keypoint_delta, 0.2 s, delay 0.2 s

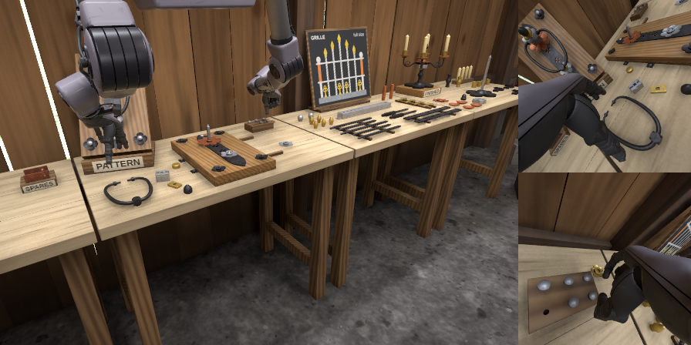R 33 428 1557, 0 100 6, 22 -6 97, 15, tips 16 25 108, 23 68 110, 5 43 74, -11 40 66, -27 37 59. L -422 349 893, 0 100 0, 6 0 -100, 96, tips 15 12 123, 26 -105 124, 5 -106 125, -16 -106 122, -40 -102 103. Base. Camera 1323, -1 43 90, 100 3 0

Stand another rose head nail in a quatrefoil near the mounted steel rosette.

R501541498501500505499500496t500500500i500499500m500500500r500500500l500500500 L500500500 B500500500
